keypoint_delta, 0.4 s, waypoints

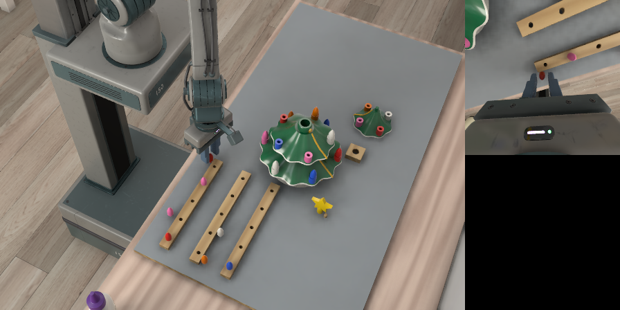R -51 1107 798, 0 100 0, -67 0 -74, 23. Base. Camera 1155, 0 81 58, 100 0 0

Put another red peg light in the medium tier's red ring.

R499510500501501500501501500
